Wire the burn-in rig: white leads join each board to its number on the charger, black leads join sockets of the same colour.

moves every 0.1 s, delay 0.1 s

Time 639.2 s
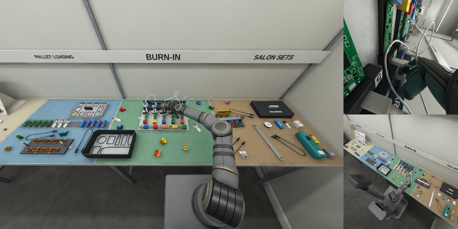C547 R486661426493554584401489499004t511528590i515551593m505537553e559612328 E500548

R500498500t503495501i499505499m500499507
R500496499t503495501m500500505
R501489494t502496500m500501503
R502481488t501499500
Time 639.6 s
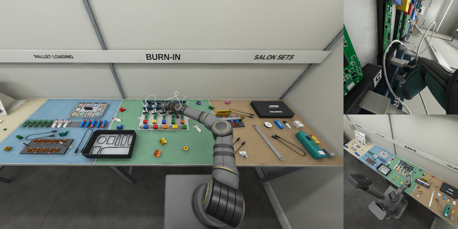C547 R486660426493554584401489498009t514524591i514555592m505536561e559611328 E500548

R503470479t499500500m500500501
R504462473499500500500t499501500
R506456468493501498500
R510455466486502495500
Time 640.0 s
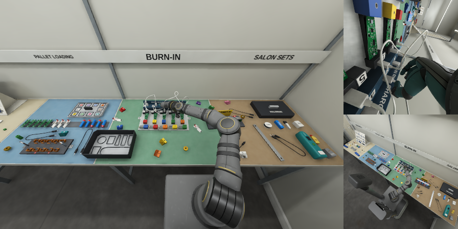C547 R487651420493554584401489499011t515523591i514556592m505537562e563600325 E500548

R520456469482505494500
R531460473481508493500i500499500
R541468479482512494500
R547474485484514494500
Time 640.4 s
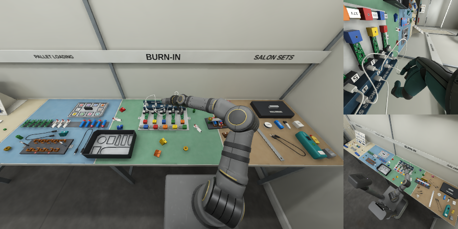C547 R493636408501568573400496505011t514523590i514556592m505536562e560574315 E500548

R550481492486517494500
R551486497488518495500
R549491503491520496500
R547494508493521497500
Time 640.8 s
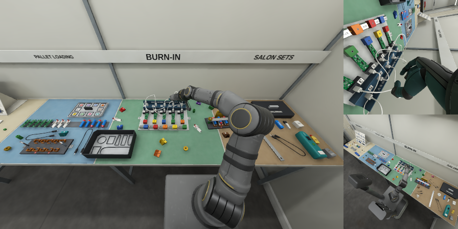C547 R511629404518579558403505524010t514523590i514556592m505536562e555561305 E500548

R544497513495521498500
R542500517496521498500
R539502519498522499500
R537503521499522500500
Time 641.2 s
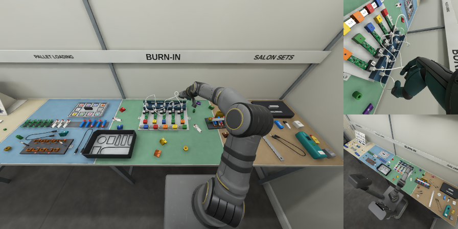C547 R527628407534583545412510547010t514523590i514556592m505536562e551560303 E500548

R535504521501522501500
R534505521502521502500
R533504521504521503500
R531504520504521504500
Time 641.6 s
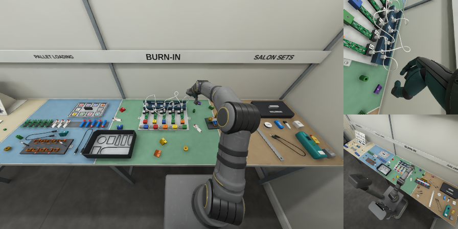C547 R540630414543583534428509569010t514523590i514556592m505536562e546562308 E500548

R529504518505520504500
R525503516505517504500
R516502510
R508500505502505501500
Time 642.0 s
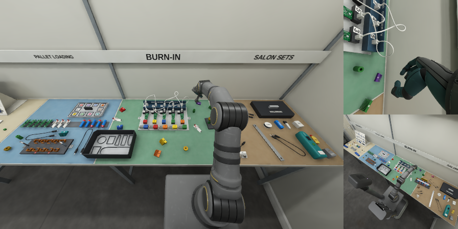C547 R551631420547584528447502585010t514523590i514556592m505536562e543566312 E500548

R502500501
hold
hold
hold
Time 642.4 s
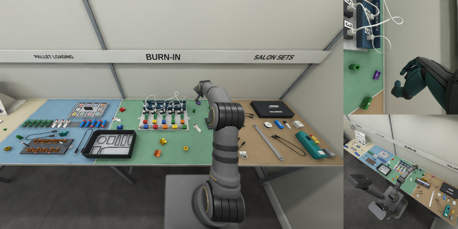C547 R553631422547584527451500587010t514523590i514556592m505536562e542567313 E500548

hold
B501499497
B502498486
B504497472
B506495457
